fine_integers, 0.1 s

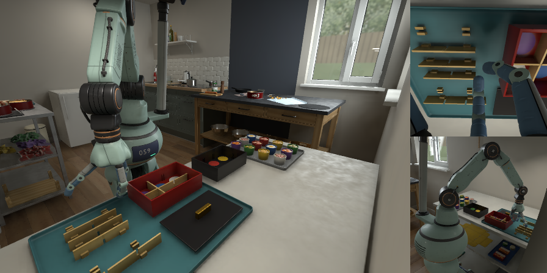R 384 -291 873, 0 -1 -100, 48 88 -1, 79, tips 0 -111 126, 13 8 146, -13 8 146. Base. Camera 882 -470 1194, -64 69 -33, 73 68 0
38391,-29099,87341,7689,30427,-152,7886,0,-11140,12647,1335,776,14644,-1334,779,14643,0,0,0

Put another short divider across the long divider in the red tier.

37972,-31855,86775,4126,31099,-146,7886,0,-11151,12635,1319,778,14647,-1319,781,14646,-14,6,0
